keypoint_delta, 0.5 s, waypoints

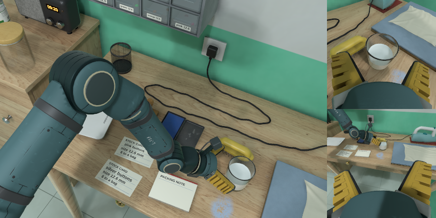R 145 602 -35, 23 30 93, 97 -16 -19, 87. L 223 775 404, 88 47 9, 11 0 -99, 87. Camera 870, 4 78 62, 100 -5 0

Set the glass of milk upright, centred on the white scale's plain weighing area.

R500500500 L549541506500500497499500505
